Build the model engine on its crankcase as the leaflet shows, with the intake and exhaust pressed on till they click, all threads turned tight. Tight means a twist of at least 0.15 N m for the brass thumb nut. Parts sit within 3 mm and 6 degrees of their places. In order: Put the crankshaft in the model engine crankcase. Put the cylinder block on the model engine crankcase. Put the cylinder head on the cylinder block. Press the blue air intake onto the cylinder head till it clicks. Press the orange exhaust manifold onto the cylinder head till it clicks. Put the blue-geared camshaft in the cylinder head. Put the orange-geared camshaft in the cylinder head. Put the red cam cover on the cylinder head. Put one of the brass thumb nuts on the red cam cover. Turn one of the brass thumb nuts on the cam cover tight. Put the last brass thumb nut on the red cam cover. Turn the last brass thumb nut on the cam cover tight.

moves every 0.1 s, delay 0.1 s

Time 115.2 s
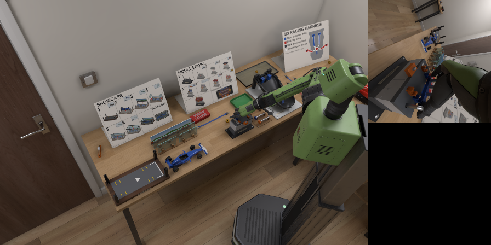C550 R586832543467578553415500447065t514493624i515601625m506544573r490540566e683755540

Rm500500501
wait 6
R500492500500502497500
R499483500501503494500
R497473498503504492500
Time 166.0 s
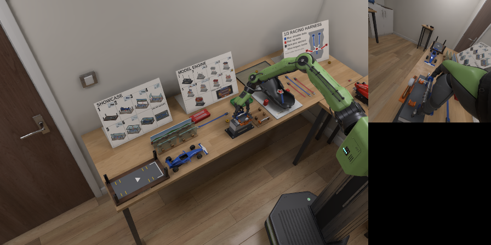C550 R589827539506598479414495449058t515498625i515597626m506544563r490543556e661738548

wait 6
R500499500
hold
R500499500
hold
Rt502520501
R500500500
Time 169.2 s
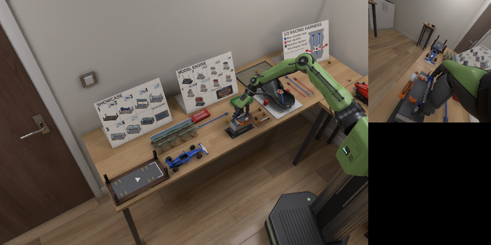C550 R589830539502599486415494447062t515495625i515600626m506544563r490543556e662739549

hold
Ri500503499
Ri500504499
Ri500505499
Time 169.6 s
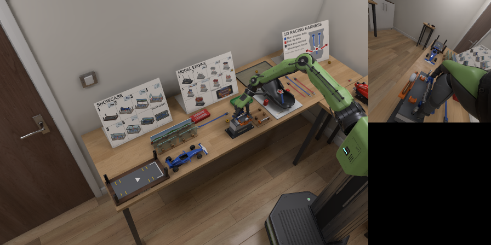C550 R589830539502599486415494448063t515493624i515598626m506544563r490543556e662739549

hold
Ri500501500
Ri500499500
hold
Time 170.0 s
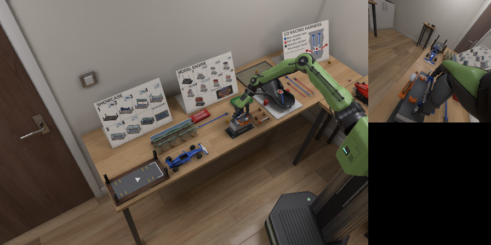C550 R589831539502599486415494448064t515494625i515601625m506544563r490543556e662739549

hold
hold
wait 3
R500497500
R500490500e499490499
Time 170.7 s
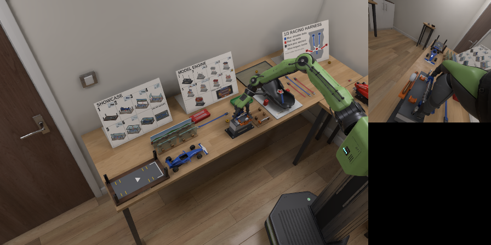C550 R589830539502599486415494447063t515494625i515600625m506544563r490543556e661739549

R500482500t500499500i500501500m500499503r500499502e499482499
R500476499t500498500i500502500m500500506r500499505e499478499
R501471499i500502500m500499507r500499505e499476499
R501473500t500498500m500500506r500499505e499476499
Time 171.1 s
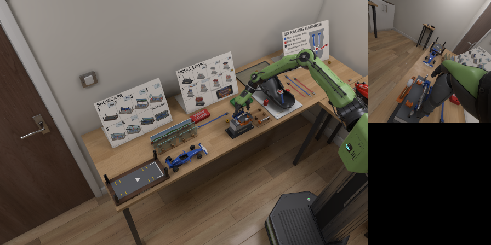C550 R589824539502599486415494447065t515493625i515601625m506544566r490542558e661733548

R501476500i500501500m500500505r500499505e499477499
R502478499r500499504e499478500
R502477499m500500502r500499503e499478500
R502477499m500500501r500499502e499478500
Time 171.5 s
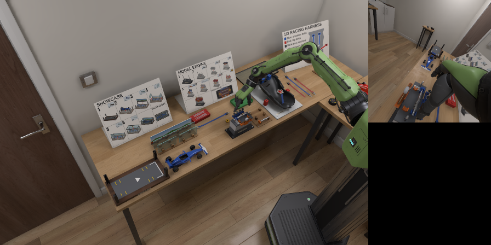C550 R588811539502599485415494447067t515491624i515601625m506544573r490541565e661722548

R501478499e499478500
R501482500e500479500
R501490500e500487500
hold
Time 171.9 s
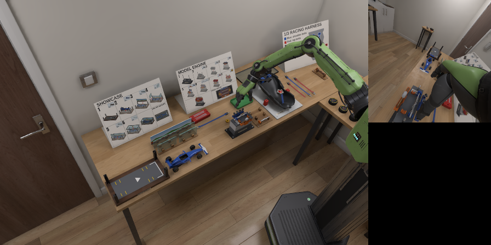C550 R589803539502599486415494447067t515491624i515601625m506544574r490540566e661713548

hold
hold
hold
hold
R502500503502495502500
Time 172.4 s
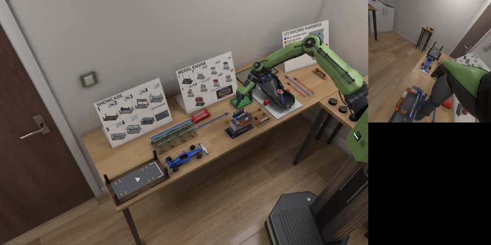C550 R589803539502599486415494447067t515491624i515601625m506544574r490540566e661712548

R504501507504490505500
R506502510506486509500
R508502513507483511500
R509503514508481513500
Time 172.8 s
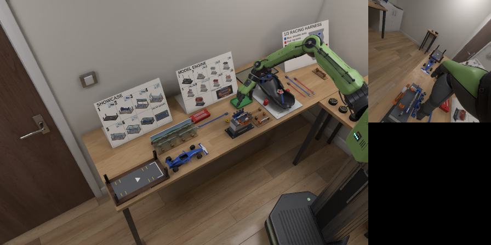C550 R590803541498599490421492439067t515491624i515601625m506544574r490540566e663713549

R509503514509480514500
R509503514509480515500
R508503514509480515500
R508502513509481516500
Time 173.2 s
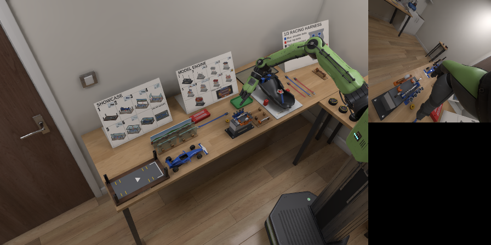C550 R593805549476597499448487416067t515491624i515601625m506544574r490540566e668718552

R508502512509481516500
R509502511509481517500
R508502511509482517500
R508502509509483517500
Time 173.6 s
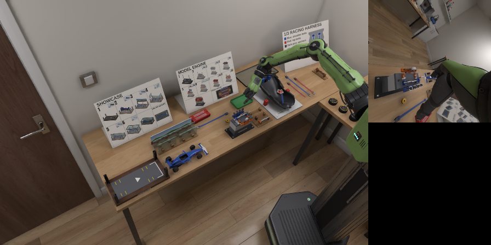C550 R596806554453588501478490403067t515491624i515601625m506544574r490540566e673722554

R507501508508485516500
R504500504505491509500
R502500501502497503500
hold
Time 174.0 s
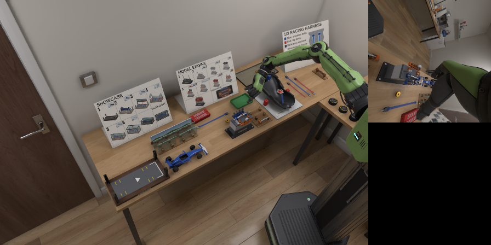C550 R598806558435576498500498400067t515491624i515601625m506544574r490540566e677726555

hold
hold
hold
hold
R510512499495508492500t500497499i500505498
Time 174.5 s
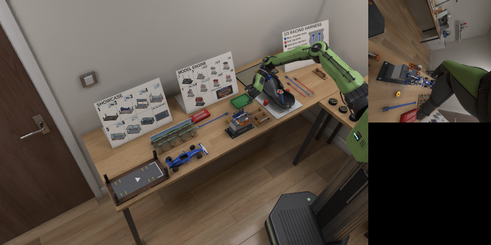C550 R598806558435576498500498400067t515491624i515601625m506544574r490540566e677726555

R521525498491515484500
R528531497489518481500
R530531497488519481500i500504499
R531529496488520481500
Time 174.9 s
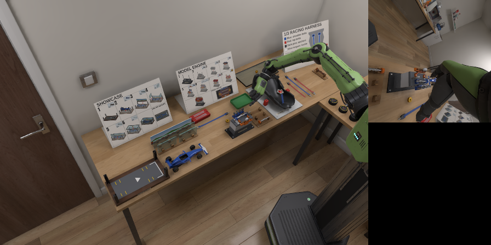C550 R606815557450587499481489402070t515488623i515602625m506544574r490540566e679729555

R531527495489520481500
R531526495489520481500
R532525495489521480500
R532523495490521481500
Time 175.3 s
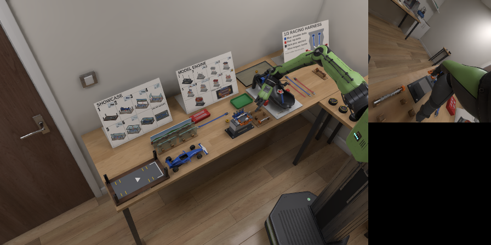C550 R621828555476597494449483416072t515488623i515606624m506544574r490540566e684733555

R531521494490520482500
R527517494492518485500
R521512496494514488500
R512506498497508493500
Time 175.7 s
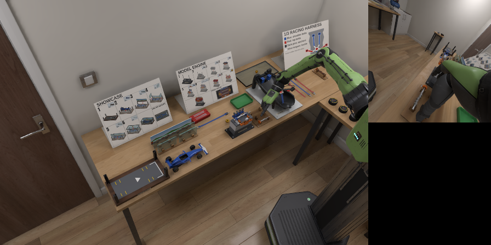C550 R635837552499599484422489438072t515488623i515606624m506544574r490540566e689736556

hold
R500500499500500500500
hold
hold
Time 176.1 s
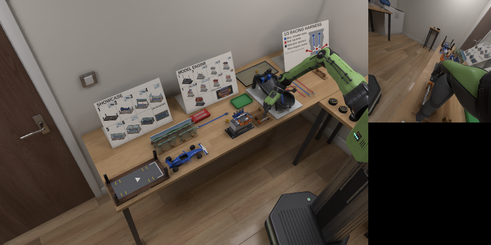C550 R638839552504598480418492444072t515488623i515606624m506544574r490540566e690736556

R500499500
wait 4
R495506498505501503500
R490514496511502507500
R488519495516502510500
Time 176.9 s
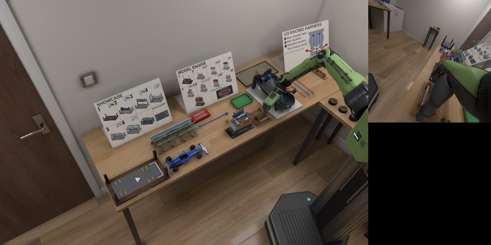C550 R636841551501599485417492444072t515488623i515606624m506544574r490540566e691737556

R488520495518502511500
R492518496517503510500
R497516497514503508500
R500512498509502506500
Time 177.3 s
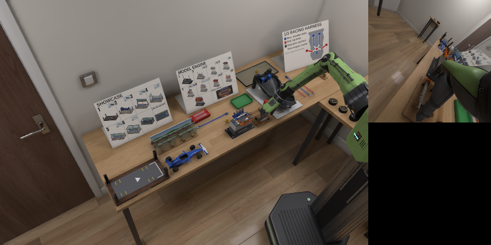C550 R632849551486599510416494445072t515488623i515606624m506544574r490540566e698743555

R500508498506501504500
R500504498
R501502499501500501500t500509501i500496501
R500500500
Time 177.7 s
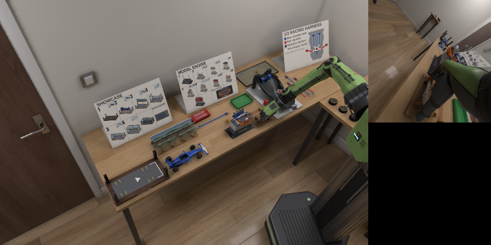C550 R632852550482597518416494446071t515488623i515606624m506544574r490540566e703749553

Rt500508501i500492501
Rt500506500i500492501
Rt500506500i500493500
Rt500508501i500493502r500500499
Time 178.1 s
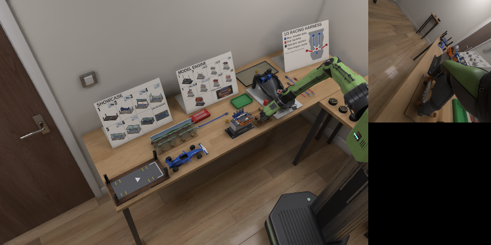C550 R632852550482597518416494446059t515497624i515598625m506544574r490540566e704749553

Rt500516502i500485503m500500497r500500497
Rt500523501i501477503
Rm500500497r500500497
Rm500500497r500500497
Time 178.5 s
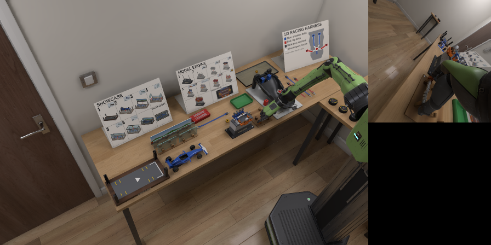C550 R632852550481597518416494446057t515498624i515597626m506544571r490540563e704749553

Rm500500497
Rm500500497r500500497
hold
Rt501522501m500500497r500501497
R500496501498500499500
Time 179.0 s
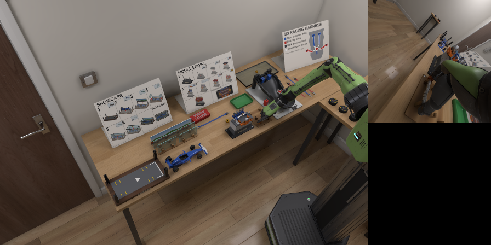C550 R632852550481597518416494446057t515499624i515597626m506544568r490540559e704749553

R499492502495499497500
R498486502491498495500m500501497r500501498
R498482502487498493500
R498475502483497490500
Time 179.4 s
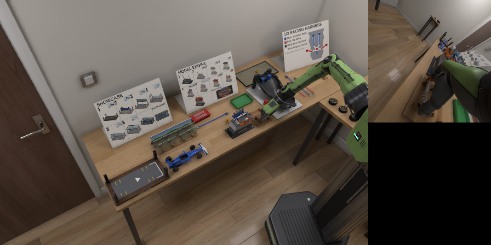C550 R631849551485598510417493445057t515498625i515597626m506544565r490541557e699745554

R498469502481497489500r499501499
R498465502480497488500
R497463501481496490500
R488465498487492499500
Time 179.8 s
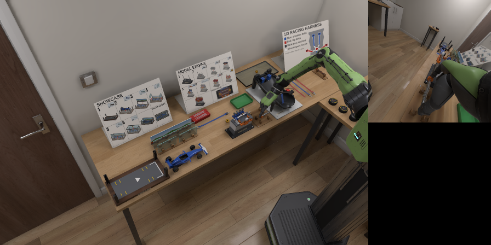C550 R631836551501599483418491444058t515498625i515597626m506545563r489543555e688735556

R477469494494488510500
R470478490502486518500
R467486489508487523500
R467490489511488524500
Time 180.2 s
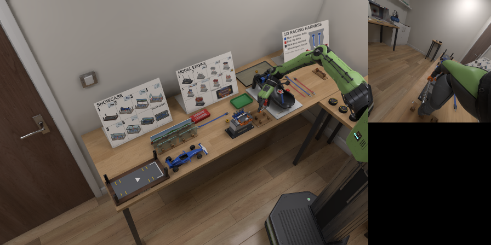C550 R622823548495596474429478433058t515498625i515597626m506545563r489543555e683732555

R467491489512489525500
R466490488513490525500
R466487488514491525500t502523500
R474488491511494519500
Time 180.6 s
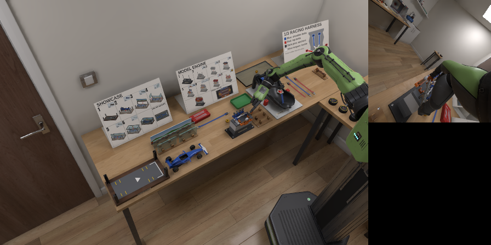C550 R606819544463592487452469418058t515498625i515597626m506545563r489543555e684734555

R488494496505498509500
hold
R501500500500500501500
hold
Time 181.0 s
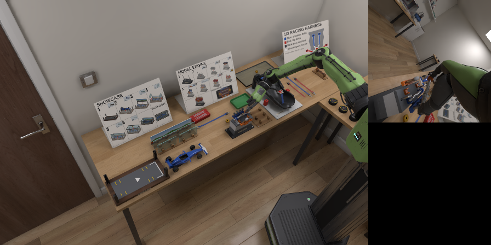C550 R599815542448585493463471412058t516498624i515597626m506545563r489543555e685736555

hold
R490494496505498507500
R479487492510496514500
R474483490513494519500
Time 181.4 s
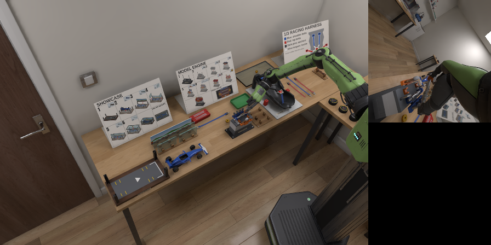C550 R597815541444583495465471411058t516498624i515597626m506545563r489543555e685736555

R474481490513494519500
R484487493508497512500
R495496497503499505500
hold
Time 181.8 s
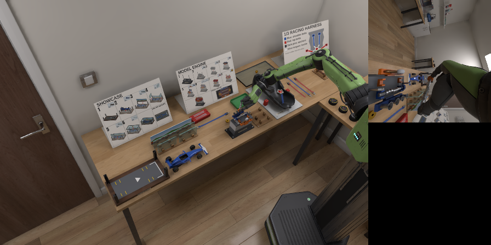C550 R586807538427568503478480405058t516498624i515597626m506545563r489543555e685738555

hold
R500499500 B500500501
B504500511
B510500529
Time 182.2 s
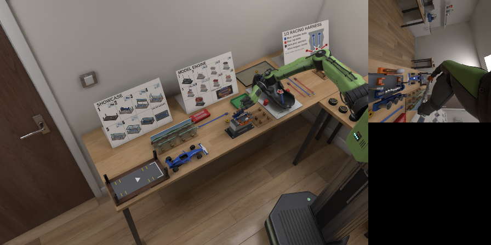C550 R586807538426567503479480404058t516498624i515597626m506545563r489543555e685738555

R498500498 B516501546
B519501554
B519501550
B514500538
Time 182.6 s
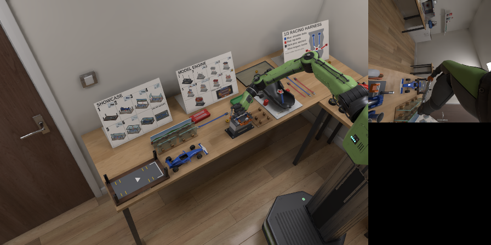C550 R568807520426567494490480403058t516498624i515597626m506545563r489543555e665738549

Rt500523501i501479502 B507500520
hold
R503499503
hold
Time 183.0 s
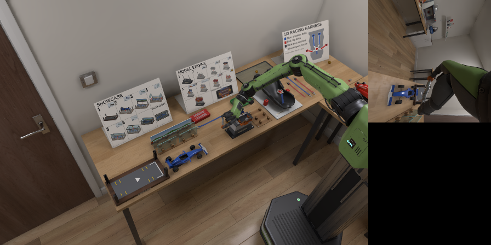C550 R558807508427567488497480402058t516498625i516597626m506545563r489543555e652738544

hold
hold
hold
hold
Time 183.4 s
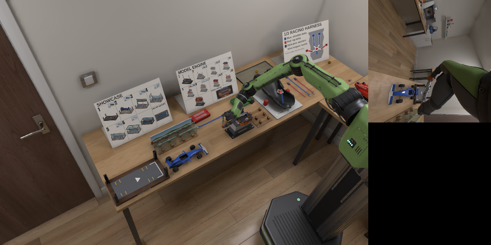C550 R559807508427567489497480402058t515498625i516597626m506545563r489543555e653738544

hold
hold
hold
hold
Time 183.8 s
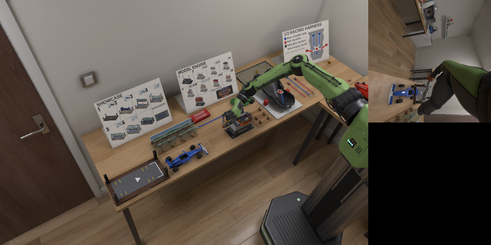C550 R559807509426567489497480402058t515498625i516597626m506545563r489543555e653738544

hold
R500499500
R500494500e500495500
R500486500e500487500
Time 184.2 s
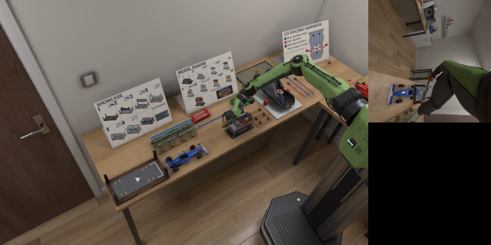C550 R559807509427567489497480402058t516498625i516597626m506545563r489543555e653738544

R501479499e500479500
R501474499e499476500
R501472500e498474500
R501475500e499476500
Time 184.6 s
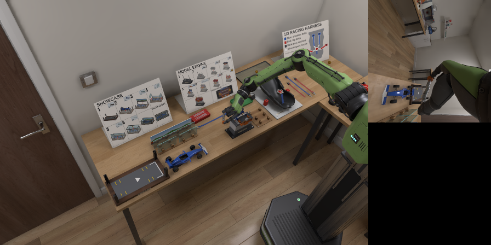C550 R559797508427567488498480402058t515498625i516597626m506545563r489543555e652730544

R501477500e500478500
R502482500e502481500
R502488500e502488500
hold
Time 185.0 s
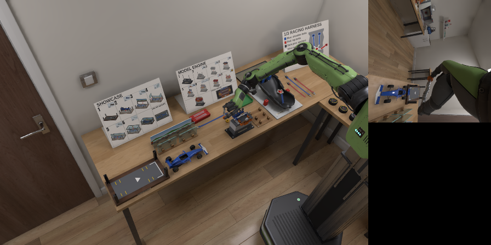C550 R559788509427567489497480402058t515498625i516597626m506545563r489543555e652720544

hold
hold
hold
hold
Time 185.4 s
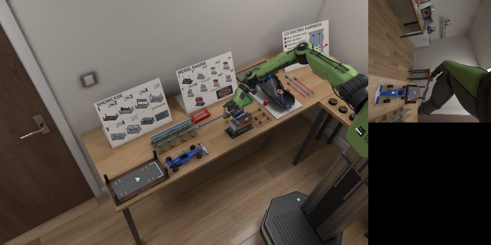C550 R559788509427567489497480402058t515498625i516597626m506545563r489543555e653719544

R508514506498507492500
R515529514496515484500
R520536518495519481500
R523537520494520481500
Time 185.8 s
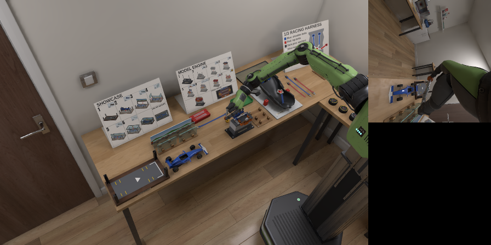C550 R563796513436577496480478405058t515498625i516597626m506545563r489543555e654720544

R526536520494521481500
R527534521495521482500
R529533521496522483500
R530531521496522483500
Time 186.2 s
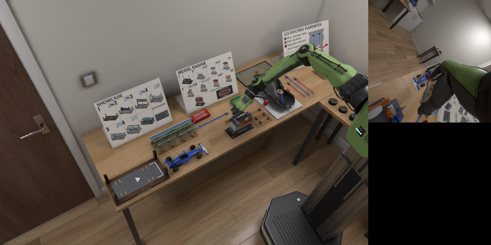C550 R576813522460592505445481419058t515498625i516597626m506545563r489543555e658723545

R529527520496521485500
R527524518497519488500t502523500i500479501
R522518514498515491500
R516511510499511493500
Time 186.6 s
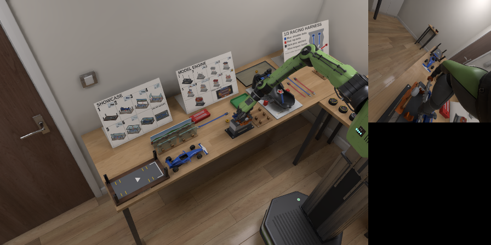C550 R589824531482598508420490440057t516499625i515597626m506545563r489543555e663724546

R508505505500506496500
R502501501
hold
hold
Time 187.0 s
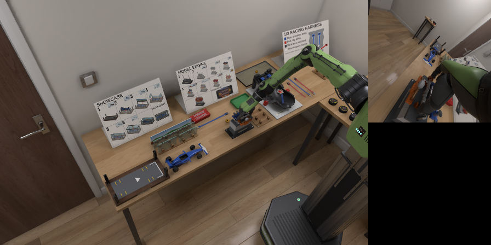C550 R592827533487599509416494447057t517499624i515597625m506545563r489543555e664724546

hold
R500500500t500523501
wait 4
R501501499501500500500
R501503499503499501500t499523500
R501503500503499502500
